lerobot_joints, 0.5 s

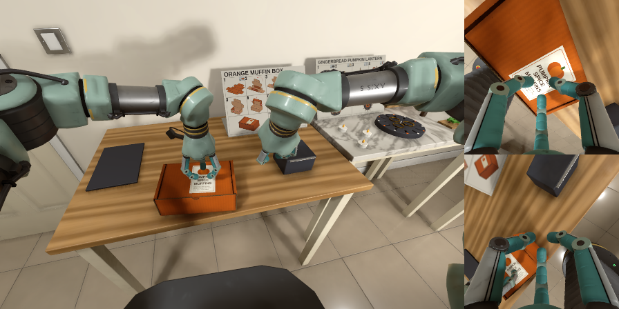R joints 116 39 -103 125 -132 102 48, 497 -181 190, 46 -10 -88, -88 -12 -45, 23, tips 0 -20 146, 17 9 146, -17 10 146. L joints 107 12 -107 87 -102 92 40, 527 15 116, 5 0 -100, 100 -6 5, 30, tips 0 22 146, 20 -12 147, -21 -12 147. Torso joints 281. Base. Head -8 40. Camera 110 -14 526, 76 -11 -64, -15 -99 0
{"right_j1.pos": 115.6, "right_j2.pos": 39.4, "right_j3.pos": -103.1, "right_j4.pos": 124.6, "right_j5.pos": -132.2, "right_j6.pos": 102.5, "right_j7.pos": 47.5, "right_grip.pos": 16, "right_thumb_x.pos": 0.0, "right_thumb_y.pos": -20.0, "right_thumb_z.pos": 146.3, "right_index_x.pos": 16.8, "right_index_y.pos": 9.2, "right_index_z.pos": 146.2, "right_middle_x.pos": -17.4, "right_middle_y.pos": 9.8, "right_middle_z.pos": 146.0, "left_j1.pos": 107.2, "left_j2.pos": 12.0, "left_j3.pos": -107.4, "left_j4.pos": 86.6, "left_j5.pos": -102.2, "left_j6.pos": 91.5, "left_j7.pos": 40.0, "left_grip.pos": 21, "left_thumb_x.pos": 0.0, "left_thumb_y.pos": 22.3, "left_thumb_z.pos": 146.4, "left_index_x.pos": 20.1, "left_index_y.pos": -11.6, "left_index_z.pos": 147.0, "left_middle_x.pos": -20.7, "left_middle_y.pos": -12.1, "left_middle_z.pos": 147.0, "t1.pos": 281.0, "forward.pos": 0.0, "left.pos": 0.0, "turn_left.pos": 0.0, "pan.pos": -8.4, "tilt.pos": 39.6}

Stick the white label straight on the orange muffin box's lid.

{"right_j1.pos": 115.5, "right_j2.pos": 39.4, "right_j3.pos": -103.1, "right_j4.pos": 124.5, "right_j5.pos": -132.2, "right_j6.pos": 102.5, "right_j7.pos": 47.5, "right_grip.pos": 17, "right_thumb_x.pos": 0.0, "right_thumb_y.pos": -20.1, "right_thumb_z.pos": 146.3, "right_index_x.pos": 16.7, "right_index_y.pos": 9.0, "right_index_z.pos": 146.2, "right_middle_x.pos": -17.7, "right_middle_y.pos": 9.7, "right_middle_z.pos": 146.0, "left_j1.pos": 105.4, "left_j2.pos": 13.1, "left_j3.pos": -107.7, "left_j4.pos": 91.7, "left_j5.pos": -104.3, "left_j6.pos": 89.3, "left_j7.pos": 45.3, "left_grip.pos": 20, "left_thumb_x.pos": 0.0, "left_thumb_y.pos": 22.4, "left_thumb_z.pos": 146.4, "left_index_x.pos": 19.6, "left_index_y.pos": -11.4, "left_index_z.pos": 146.9, "left_middle_x.pos": -19.5, "left_middle_y.pos": -11.7, "left_middle_z.pos": 146.6, "t1.pos": 281.0, "forward.pos": 0.0, "left.pos": 0.0, "turn_left.pos": 0.0, "pan.pos": -8.4, "tilt.pos": 39.6}
